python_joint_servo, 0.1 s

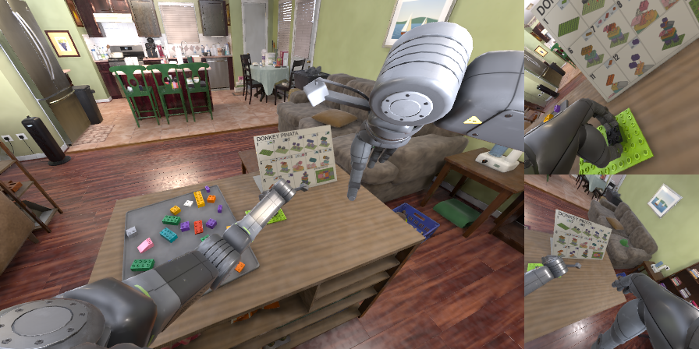R joints 114 18 -83 102 -101 96 -97, 437 6 427, 0 0 -100, 100 0 0, 96, tips 15 -12 123, 21 106 124, 4 106 125, -13 107 122, -28 104 102. L joints 46 6 -21 52 -14 -76 62, 639 259 27, 0 0 -100, -68 -73 0, 26, tips 14 -24 124, 24 -64 126, 7 -66 125, -10 -43 56, -22 -42 51. Torso joints 373. Base. Camera 73 38 661, 73 35 -59, 43 -90 0
right.servo_j([1.997, 0.313, -1.444, 1.778, -1.766, 1.671, -1.700])
right.gripper.move(0.096)
right.move_thumb(0.015, -0.012, 0.123)
right.move_index(0.021, 0.106, 0.124)
right.move_middle(0.004, 0.106, 0.125)
right.move_ring(-0.013, 0.107, 0.122)
right.move_little(-0.028, 0.104, 0.102)
left.servo_j([0.794, 0.105, -0.358, 0.913, -0.240, -1.318, 1.083])
left.gripper.move(0.026)
left.move_thumb(0.014, -0.024, 0.124)
left.move_index(0.024, -0.064, 0.126)
left.move_middle(0.007, -0.066, 0.125)
left.move_ring(-0.010, -0.043, 0.056)
left.move_little(-0.022, -0.042, 0.051)
torso.move(0.373)
base.move(0.000, 0.000, 0.000)

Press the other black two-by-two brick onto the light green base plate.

left.servo_j([0.794, 0.105, -0.358, 0.914, -0.240, -1.319, 1.083])
left.gripper.move(0.027)
left.move_thumb(0.014, -0.023, 0.124)
left.move_index(0.024, -0.065, 0.125)
left.move_middle(0.007, -0.067, 0.125)
left.move_ring(-0.010, -0.042, 0.056)
left.move_little(-0.021, -0.041, 0.051)
